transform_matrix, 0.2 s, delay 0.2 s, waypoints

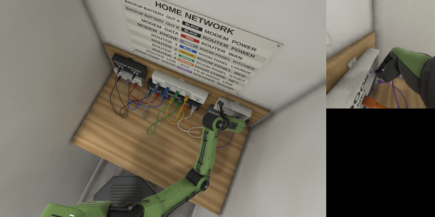R 499 -660 1002, 42 -29 -86, -45 -89 9, 0, tips 12 38 123, 16 58 126, 7 45 63, -10 43 56. Base. Camera 213 -297 2063, 31 0 -95, -1 -100 -1
matrix: 0.789 -0.445 0.424 0.499 -0.345 -0.891 -0.294 -0.660 0.509 0.086 -0.857 1.002; gripper: 0.000; thumb: 0.012 0.038 0.123; index: 0.016 0.058 0.126; middle: 0.007 0.045 0.063; ring: -0.010 0.043 0.056
base: 0.000 0.000 0.000

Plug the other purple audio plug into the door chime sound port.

matrix: 0.794 -0.435 0.425 0.505 -0.330 -0.895 -0.300 -0.661 0.511 0.098 -0.854 0.999; gripper: 0.004; thumb: 0.013 0.034 0.123; index: 0.016 0.061 0.125; ring: -0.010 0.042 0.057
base: 0.000 0.000 0.001
